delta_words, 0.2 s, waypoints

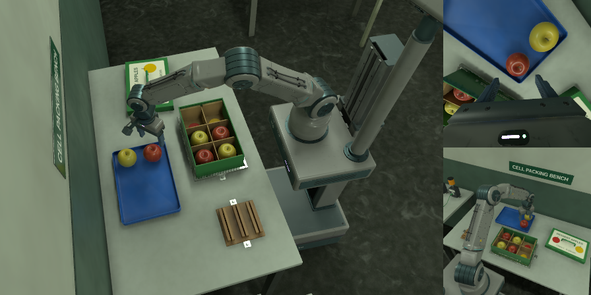R -253 1084 762, 1 100 1, -87 0 49, 78. Base. Camera 1205, 0 83 55, 100 0 0

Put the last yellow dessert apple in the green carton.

R left 50 down 6 near 14 tipaway 0 B500500500
